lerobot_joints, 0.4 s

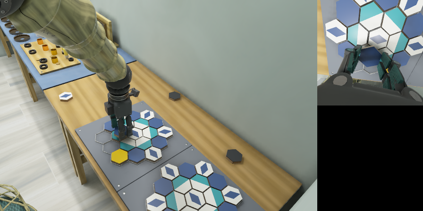R joints 146 32 12 119 -56 -42 50, 638 -311 870, 1 0 -100, -20 -98 0, 55. Torso joints 547. Base. Camera 304 -825 1488, 55 54 -64, 74 -67 6
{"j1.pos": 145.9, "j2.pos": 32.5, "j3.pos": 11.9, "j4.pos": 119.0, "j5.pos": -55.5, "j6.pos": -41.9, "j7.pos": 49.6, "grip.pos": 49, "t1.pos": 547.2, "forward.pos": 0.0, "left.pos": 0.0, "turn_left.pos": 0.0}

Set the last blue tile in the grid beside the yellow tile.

{"j1.pos": 149.3, "j2.pos": 34.2, "j3.pos": 8.5, "j4.pos": 125.6, "j5.pos": -59.9, "j6.pos": -40.0, "j7.pos": 47.0, "grip.pos": 47, "t1.pos": 546.5, "forward.pos": 0.0, "left.pos": 0.0, "turn_left.pos": 0.0}
